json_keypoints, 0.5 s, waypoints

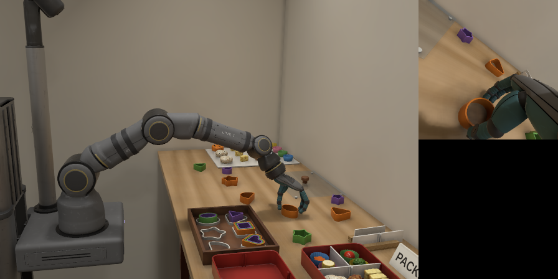R 688 -43 24, 0 0 -100, 89 -45 0, 50, tips 12 3 105, 18 63 106, 4 68 105. Base. Camera 198 -1232 547, 18 95 -24, 98 -19 1
{"arm": {"points": [687.9, -43.4, 143.7, 656.9, -27.6, 23.7, 718.9, -59.2, 23.8], "thumb": [12.2, 3.5, 104.7], "index": [18.0, 62.8, 105.6], "middle": [3.6, 68.5, 105.5]}, "base": [0.0, 0.0, 0.000]}

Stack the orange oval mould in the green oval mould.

{"arm": {"points": [686.0, -43.9, 171.2, 662.4, -32.4, 51.2, 709.3, -55.8, 51.2], "thumb": [13.3, 11.5, 104.7], "index": [18.0, 59.7, 105.2], "middle": [3.6, 64.3, 104.9]}}
